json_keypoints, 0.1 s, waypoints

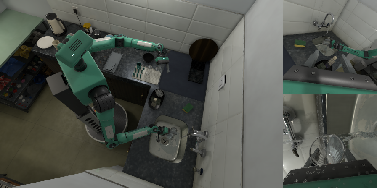R 477 -636 867, 68 -63 -38, -36 18 -92, 67. L 650 -174 1176, -32 -88 -34, -93 22 30, 69. Base. Camera 64 -646 2223, 26 34 -91, 84 -54 4
{"right": {"points": [396.2, -560.6, 912.8, 492.8, -643.8, 906.8, 461.7, -628.3, 826.6]}, "left": {"points": [687.3, -68.1, 1217.5, 608.3, -164.6, 1189.3, 690.7, -183.8, 1163.0]}, "base": [0.0, 0.0, 0.000]}

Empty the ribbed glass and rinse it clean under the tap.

{"right": {"points": [397.7, -558.0, 920.6, 481.7, -652.0, 922.0, 479.7, -623.1, 850.3]}, "left": {"points": [687.4, -68.4, 1218.4, 608.4, -164.9, 1189.7, 690.8, -183.8, 1163.3]}, "base": [-0.4, 0.3, 0.000]}
